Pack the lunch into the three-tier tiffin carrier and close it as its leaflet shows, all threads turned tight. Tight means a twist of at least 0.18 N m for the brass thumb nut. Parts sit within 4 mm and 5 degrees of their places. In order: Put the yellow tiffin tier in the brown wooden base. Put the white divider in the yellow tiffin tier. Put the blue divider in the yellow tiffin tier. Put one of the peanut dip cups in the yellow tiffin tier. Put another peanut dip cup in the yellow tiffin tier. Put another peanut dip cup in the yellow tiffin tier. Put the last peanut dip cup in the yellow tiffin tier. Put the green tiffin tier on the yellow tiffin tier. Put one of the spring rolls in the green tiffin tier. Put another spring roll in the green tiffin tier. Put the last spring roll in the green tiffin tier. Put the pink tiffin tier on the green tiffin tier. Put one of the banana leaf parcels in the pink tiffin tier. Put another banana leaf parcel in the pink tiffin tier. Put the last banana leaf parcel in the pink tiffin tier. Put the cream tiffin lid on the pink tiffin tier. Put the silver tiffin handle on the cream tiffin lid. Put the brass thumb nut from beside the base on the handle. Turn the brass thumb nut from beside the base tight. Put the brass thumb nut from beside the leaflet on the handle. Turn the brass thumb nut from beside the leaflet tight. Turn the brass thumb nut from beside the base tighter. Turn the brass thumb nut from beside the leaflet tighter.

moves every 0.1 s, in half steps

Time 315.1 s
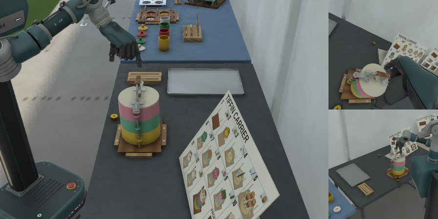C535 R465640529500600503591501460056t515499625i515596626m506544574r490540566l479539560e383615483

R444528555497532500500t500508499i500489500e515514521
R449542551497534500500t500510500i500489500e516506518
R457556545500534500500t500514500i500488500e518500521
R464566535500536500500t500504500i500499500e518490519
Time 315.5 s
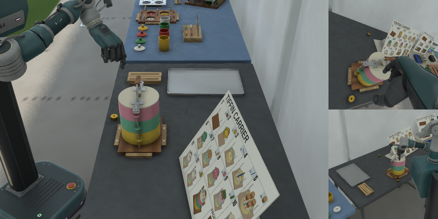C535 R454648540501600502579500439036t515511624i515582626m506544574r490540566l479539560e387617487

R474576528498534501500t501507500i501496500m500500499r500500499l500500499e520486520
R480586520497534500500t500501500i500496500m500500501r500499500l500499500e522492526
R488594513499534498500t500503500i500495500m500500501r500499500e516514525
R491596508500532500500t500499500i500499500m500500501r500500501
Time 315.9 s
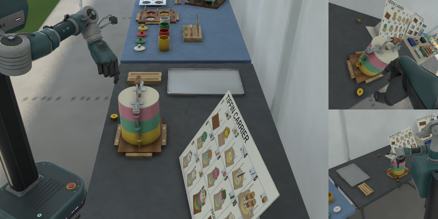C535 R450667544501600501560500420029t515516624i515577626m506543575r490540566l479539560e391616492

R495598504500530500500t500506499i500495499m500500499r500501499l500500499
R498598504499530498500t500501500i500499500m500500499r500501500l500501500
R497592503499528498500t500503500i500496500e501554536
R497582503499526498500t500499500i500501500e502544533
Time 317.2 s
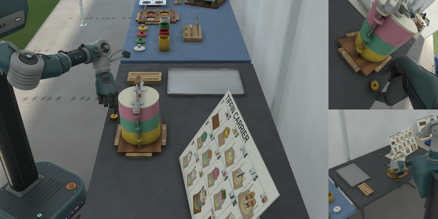C535 R449698544502600501531500405026t515518624i515575625m506543574r490541566l478539560e391635503

R498524501501502502500
R500534503
R500536503
R498534501
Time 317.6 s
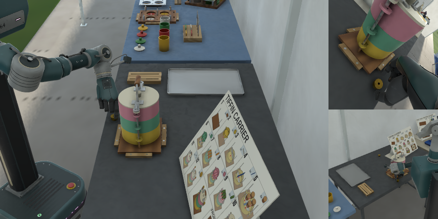C535 R449704544501600501531501405026t515518624i515575625m506543574r490541566l478539560e390638505

R497526500
R498514501
hold
hold
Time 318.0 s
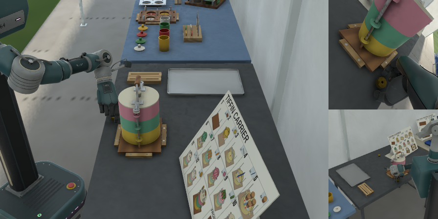C535 R449708544501600501530501405026t515518624i515575625m506543574r490541566l478539560e390640506

hold
Rt500504500i500496500
hold
Rt500504500
Rt500504500i500496500
Ri500496500
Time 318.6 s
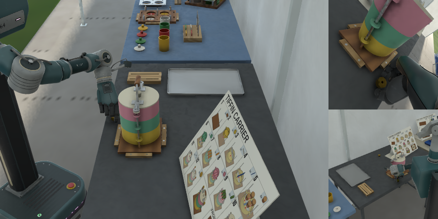C535 R449708544501600501530501405020t515523624i515571625m506543574r490541566l478539560e390640506

Rt500503500m500500501
Rt500503500i500496500
Rt500503500i500496500
Rt500503500
Rt500504500i500501500
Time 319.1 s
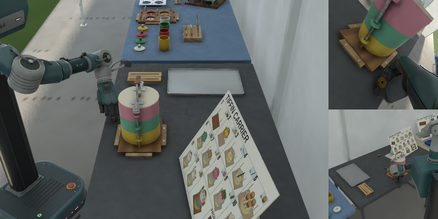C535 R449708544501600501530501405014t515526624i515567625m506543575r490541566l478539560e390640506

Rt500503499i500497499m500500499
Rt500506498i501493498m500500497r500500497l501500498
R498492501i501492498
R498478501t500506499i501492499m500500497r500500497l501500497e506484495
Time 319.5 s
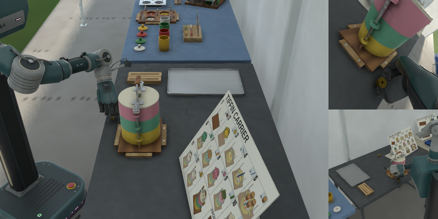C535 R449707544501600501530501405012t515527624i516566625m506543572r490541564l479540558e390640506

R490468495500496500500t500507499m500500497r500500497
R474466485498488501500m500500497r500500497l500500498
R453466469500480503500t501509498i501492498m500500497l500500498
R433464455501472502500t501510498i501490497m500500497r500500497l500500498
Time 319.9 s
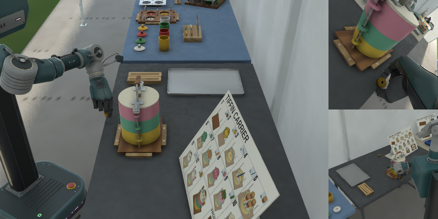C535 R442700539500600501541501409012t515527624i516565626m507544568r490540561l479540555e387635498

R423464447500468500500t501512497i501488496m500500497l501501498e442462405
R422466448500466500500t501513497i501487496m500500497r500501497l501501498e438456411
R437470459501470502500t502515496i502486496m500500497r500501497l500501498
R454478471500480503500t501516496l500500498
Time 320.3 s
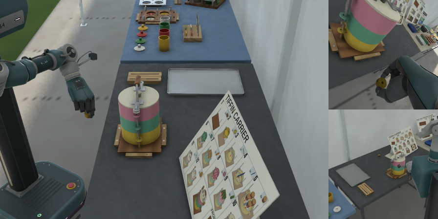C535 R427693529500600502560501420011t515528624i515564625m507544565r490541558l479541553e374627479

R474488485498488501500m500501498r500501498l500501498
R490494498l500501499
R497498503
Ri502485495m500501499r499502499
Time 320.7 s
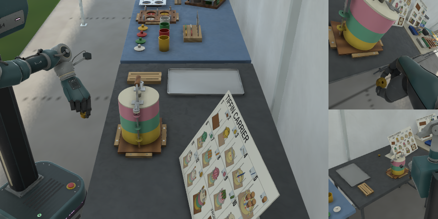C535 R425692527500600501563501423011t515528624i515565625m507545563r490542556l478542551e370625476

hold
B502500503
B505502511
B511506522
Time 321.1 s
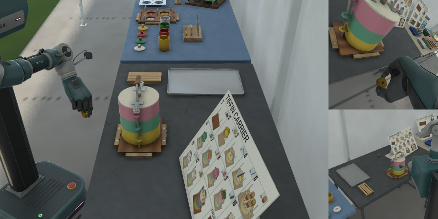C535 R427692529500600501565501424012t515528624i515565625m507545562r490543556l478542551e373625476

B517509534
B523512545
Rt502512497i502488497 B527514555
Rt501508498i501492498 B531517562
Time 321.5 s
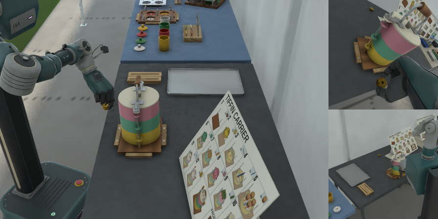C535 R446692543500600501575501434012t515528624i515565625m507545562r490543556l478542551e396625482

Rt501506499i501494499m500500501 B534519569
Rr500499501 B536520574
Rt501508498i501492498 B537521578
Rt501510497i501490497 B537522579
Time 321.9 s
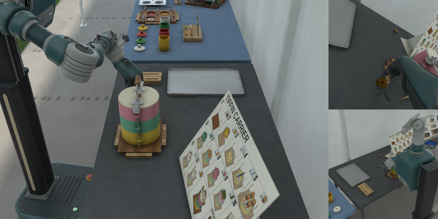C535 R470692570499600501588501452013t515528624i515565626m507545563r490542556l478542551e435625498

Rt501512497i502488497r500501500 B537522578
Rt501513496i502487496r500501499 B536521575
Rt501514496i502486496m500500499 B535519571
Rt501509498i501490497 B532517566
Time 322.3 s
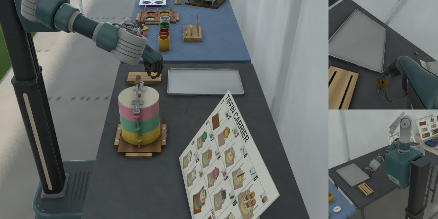C535 R488692601499600501596501473012t515528624i515565625m507545563r490543556l478542551e470625524

Rt500506499i500494498 B528515559
Rm500499501r500500501 B524513549
B519511539
Ri501493498 B514507528
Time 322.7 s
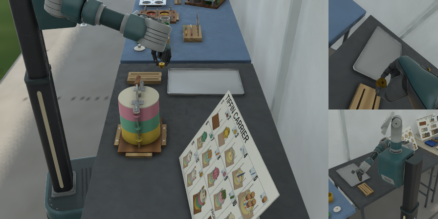C535 R495692622499600501599501486012t515527624i515565625m507544563r490543557l478542551e489625546

Rt501509498i502491498 B508504517
Rt501511497i502489497m500501500r500500499
Rt501513497i502488497
Rt501515496i502486496
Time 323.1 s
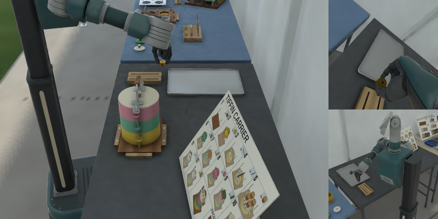C535 R495692625499600501599501488012t515528624i516565625m507545563r490543556l478542551e493625550

Ri502485496m500500499
hold
Rt502515496
hold
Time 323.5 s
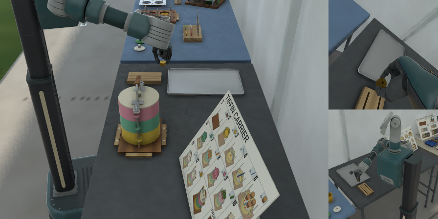C535 R496692625499600501599501488011t515528624i516564625m507545562r490543556l478542551e493625550

hold
R500488487500494500500
R501476470500488500500
R503462448500482500500
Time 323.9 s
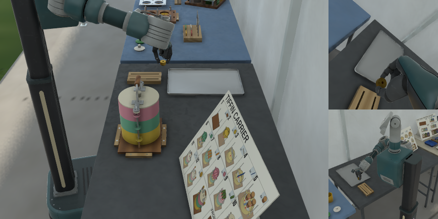C535 R496689621499600501600501494011t516528624i516564625m507545562r490543556l478542551e492623545

R504450431500476500500
R505442422500470500500e468436385
R504440418498468501500e452434378
R505438417498470501500e434436373
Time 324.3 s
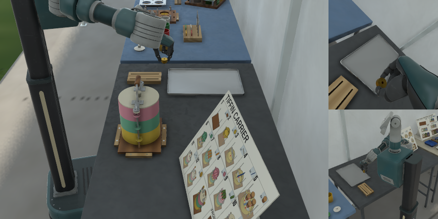C535 R497676603499600500599501516011t516528624i516564625m507545562r490543556l478542551e486611522

R505438417500470503500e415444378
R503440416501468502500e395452379
R501440415500468500500
R494444413498466501500
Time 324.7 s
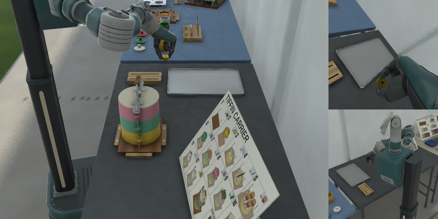C535 R498663585499600500592501539011t516528624i516564625m507545562r490543556l478542551e465601497

R490446411500466503500
R485452411500466503500
R479456410498464501500
R471464417500464500500
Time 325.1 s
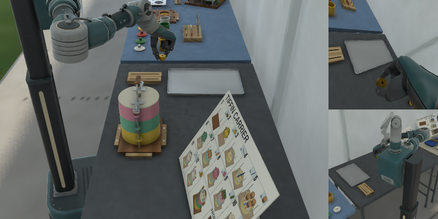C535 R495653565499600500579501561011t516528624i516564625m507545562r490543556l478542551e435601482

R466474423501468502500
R459482427500468503500
R455486428498468501500e404522498
R449492433500470500500e406524504
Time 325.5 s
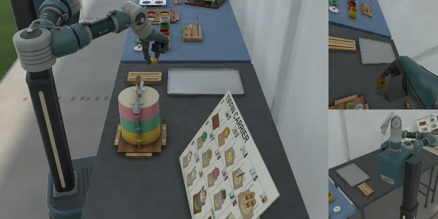C535 R487650549499600500563500577011t516528624i516564625m507545562r490543556l478542551e412605479

R447500440501472502500e414524507
R454504455500478503500e440520509
R468504472498486501500e462510508
R484502487498492501500e480506504
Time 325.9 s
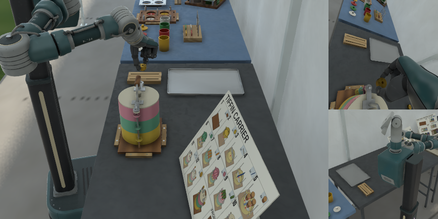C535 R479650540499600501552500585011t516528624i516564625m507545562r490543556l478542551e398609481

Re496500501
hold
hold
hold
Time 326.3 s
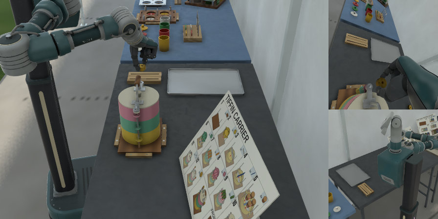C535 R478650540499600500552500586011t516528624i516564625m507545562r490543556l478542551e397609481

R493510501
R489520499
R489524499
R490524501
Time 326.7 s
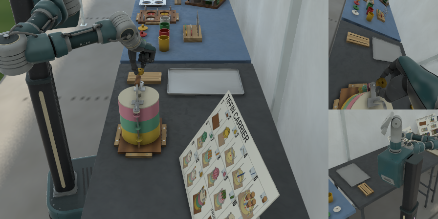C535 R477654540499600500552500586011t516528624i516564625m507545562r490543556l478542551e395609482

R494522502
R497518503t501513496i502487496
R498510501t500508498i500492498
Rt500507498i500494498m500500501
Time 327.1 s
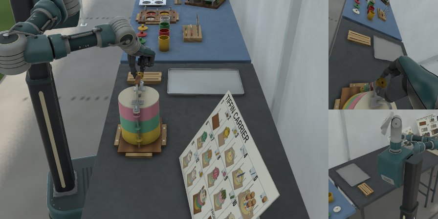C535 R476658540499600500552500586012t515528624i515565625m507545562r490543556l478542551e394608482

R500500503
Rr500500501
Rm500500501l500500501
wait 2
R501500502
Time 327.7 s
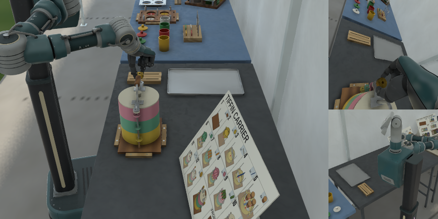C535 R476658540499600500552500586012t515528624i515565625m507545564r490543557l478542552e394608482

hold
R500498503
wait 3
R497500503
R497502503
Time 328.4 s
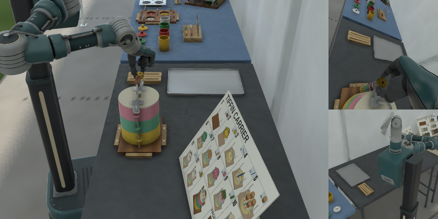C535 R476658540499600500552500586012t515528624i515565625m507545564r490543557l478542552e394608482

R497506503
R498510504
R500510503
R500510503e498506501
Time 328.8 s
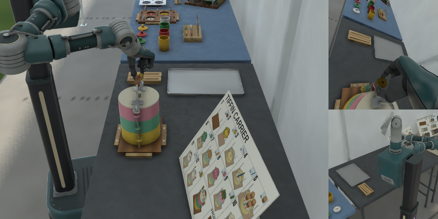C535 R476659540499600500552500586012t515528624i515565625m507545564r490543557l478542552e394608482

R498496501t500507499e498500501
Ri501492499
hold
hold
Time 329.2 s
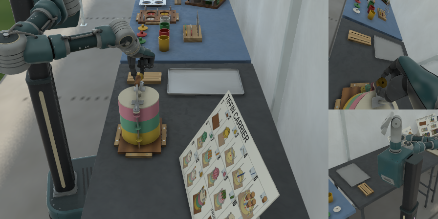C535 R476659540499600500552501586012t515528624i515566626m507545564r490543557l478542552e394608482

hold
hold
R500496503
R500494503
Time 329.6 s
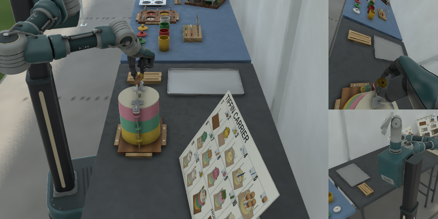C535 R476659540499600500552500586012t514528624i515566626m507545564r490543557l478542552e394608482

R498494501
hold
hold
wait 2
R498500504
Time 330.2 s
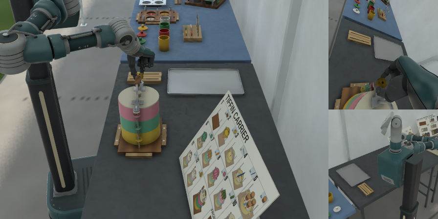C535 R476658540499600500552500586012t514528624i515565626m507545564r490543557l478542552e394608482

R500502506
R500506503
R500508503
R498510501
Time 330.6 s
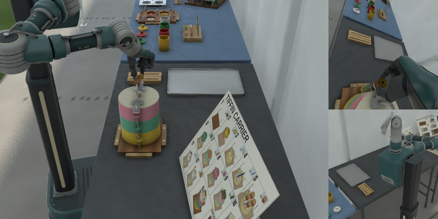C535 R476660540499600500552500586012t514528624i515565626m507545564r490543557l478542552e394608482

R498510501
R498510501
R500510503
R500510503
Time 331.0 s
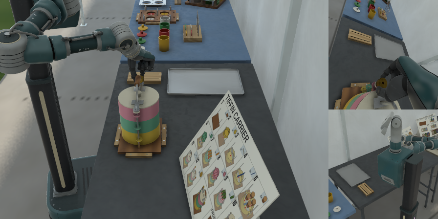C535 R476662540499600500552500586012t514528624i515565626m507545564r490543557l478542552e394608482

R500498503t502508498i502492498
Rt502509497i502491497r500500499l501500499
Rm500500499
R498498501t501510498i501489497
hold
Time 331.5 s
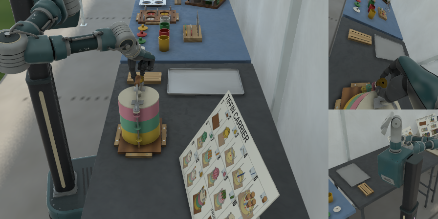C535 R476662540499600500552500586011t516529624i516564625m507545563r490543556l479542551e394607482

hold
Rt501509498i501490498
Rt500504499i500496499
Rt500499500i500500499
Ri500501500
R500500503t500498500i500501500
Rt500498500i500502500
Rt500496500i500504500
Rt500496500i500505500m500499505r500499502l500500503
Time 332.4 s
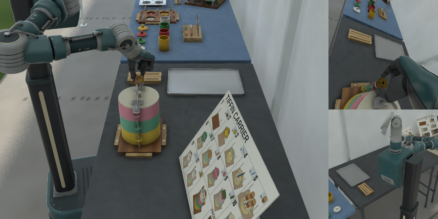C535 R476662540499600500552500585015t515526625i515568626m507545563r490543556l479542551e394607482

Ri500503500m500498507r500498506l500499503
Rm499499509r500498506l501498506
Rr500499503l501498505
R503500500m500501504r500500502l500500503
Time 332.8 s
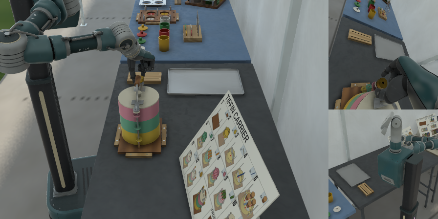C535 R476662540499600500552500585019t515523625i515571626m506543572r490541562l479540557e394607482

R506502498502500496500m500500502r500500502l500500502
R506504498m500500502l500500502
Rr500500502
Rr500500502
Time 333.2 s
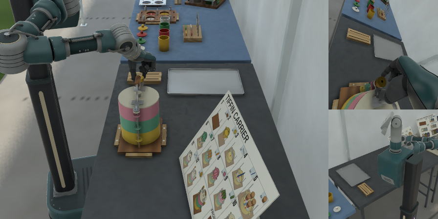C535 R477662539501600501552499585019t515523625i515571626m506543574r490541565l479540559e394608482

hold
Rt500502500i500498500
Rt500506500i500494500
hold
Rt500505500i500494500
Rt500502499i500497499
Rt500506498i500493498m500500499r500500499l500500499
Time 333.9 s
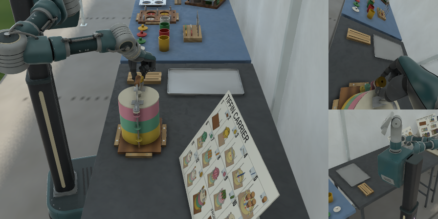C535 R477662539501600501552499585013t515527625i515567626m506543574r490541566l479540559e394608482

Rt500510497i501489497m500500497r500500497l500500497
Rt501512497i502488497
Rm500500497r500500497
Rm500500497r500500497l501501498
Rt501507498i501493498m500500497l501501498
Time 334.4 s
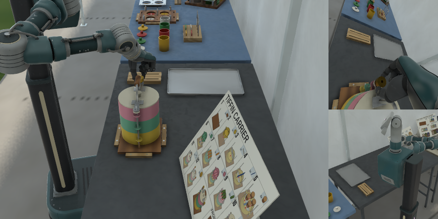C535 R477662539501600501552499585012t515528624i516566625m506543570r490541562l479540556e394608482

Rt500505499i500495499m500500497r500500497l501501498
Rm500500497r500501498l500500498
Rm500501498
hold
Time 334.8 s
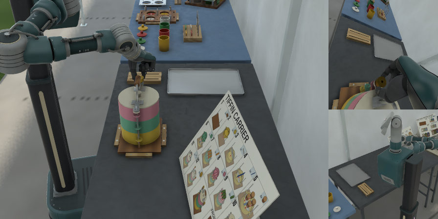C535 R477662539501600501552499585013t515527624i515566626m506544566r490541559l479540554e394608482

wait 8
Rt501509498i502491498m500500501r500500501l500500501
Rt500498500i500502500m500500502r500500502l500500502
Rt499495500i500505500m500500503r500500503
Rt494496500i505504500m500500503l500499502
Rt488500500i511500500m500500503r500499502
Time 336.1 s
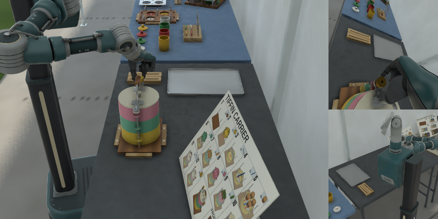C535 R477662539501600501552499585019t512524624i518570626m506544570r491541562l478540556e394608482

Rt484506500i515494500r500499502l501500502
Rt486508500i513492500m500500502
Rt495509500i505491499r500500502
Rt504511499i497489498l500500501
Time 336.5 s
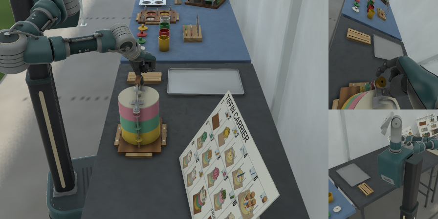C535 R477662539501600501552499585006t497532624i532561625m506544572r491540564l479540558e394608482

Rt510513499i493487497m500500501
Rt511508500i494490498
Ri494492498r500500501l500500501
Rt511506499i494492497
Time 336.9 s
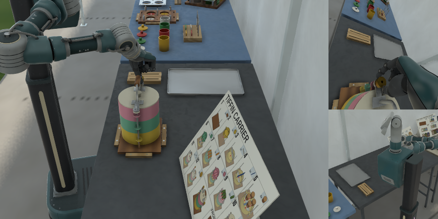C535 R477662539501600501552499586004t502534625i528560626m506544572r491540565l479540559e394608482

Rt511507498i493492496m500500501
Rt511507497i493492496
Rt511508497i493491496
Rt511510496i494490496
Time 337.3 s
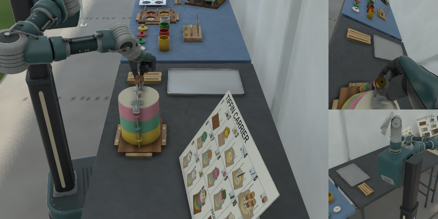C535 R477662539501600501552499586009t509530624i521564626m506544573r491540565l479540559e394608482

Rt510511496i495489496
Rt509512497i496489497
Rt503498500i497502500
Rt501496500i499505500
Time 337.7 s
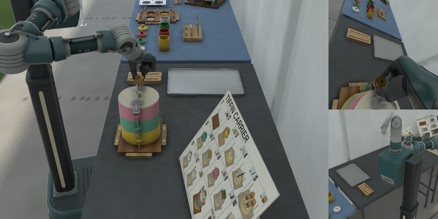C535 R477662539501600501552499586012t515528624i515566626m506544573r491540565l479540559e394608482

Rt500494500i500506500
Rt497496500i503504500
Rt491499500i509501500
Rt485504500i514496500
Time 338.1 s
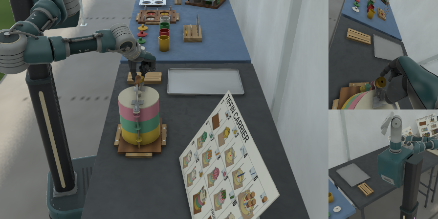C535 R477662539501600501552499585019t509524624i521570626m506544573r491540565l479540559e394608482

Rt484508500i514492500
Rt491509500i508491500
Rt501511500i500490499
Rt509513499i494488497
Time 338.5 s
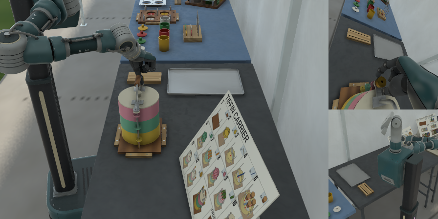C535 R477662539501600501552499585003t499534625i531560625m506544573r491540565l479540559e394608482

Rt510512498i493488496
Rt510506499i495492497
Ri495492497
R500498503t511505499i494493497
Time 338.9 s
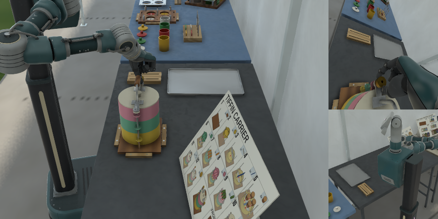C535 R477662539500600501552499585003t503534624i528559625m506544573r491540565l479540559e394608482

Rt511506498i493493497
Rt512507498i493493497
Rt512508497i493492497
Rt511510497i494491497
